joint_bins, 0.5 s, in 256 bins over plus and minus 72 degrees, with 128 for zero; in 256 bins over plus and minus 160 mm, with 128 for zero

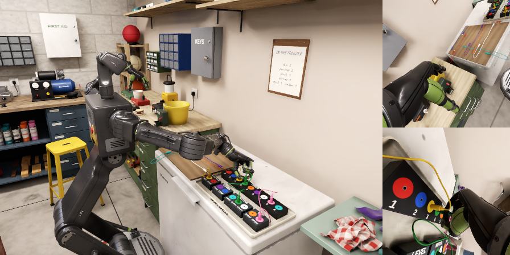R joints 83 61 -101 98 31 -85 48, 509 -469 69, -20 -65 -74, 97 -26 -3, 1, tips 16 35 106, 18 57 109, 6 45 63, -10 43 56, -22 42 51. L joints 97 94 -47 111 114 -99 -2, 301 400 367, -1 0 -100, -87 49 1, 96, tips 15 12 123, 21 -106 124, 4 -106 125, -13 -107 122, -28 -104 102. Torso joints 428. Base. Camera -201 -1198 686, 46 82 -34, 87 -49 0

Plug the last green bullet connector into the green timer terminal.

127 128 128 128 127 128 129 0 128 128 128 128 127 128 128 128 128 128 128 128 128 128 128 128 128 128 128 128 128 128 255 128 128 128 128 128 128 128 128 128 128 128 128 128 128 128 128 128 128 128
